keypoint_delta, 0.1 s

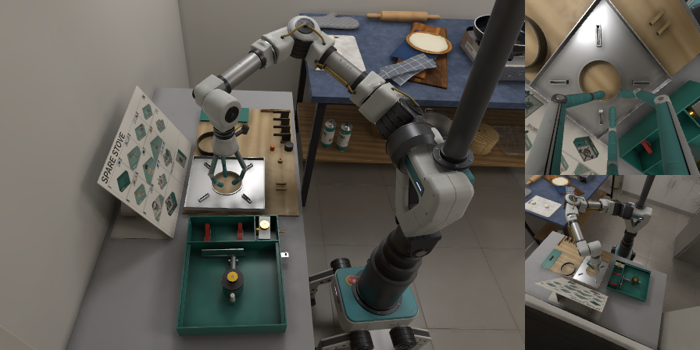R -84 883 757, 0 100 -1, 27 0 -96, 32, tips 0 -22 199, 19 11 200, -19 11 200. Base. Camera 963, 3 75 66, 100 -4 0

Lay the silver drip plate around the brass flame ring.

R496522537499501506501501497t500500500i500500500m500500500 B500500500
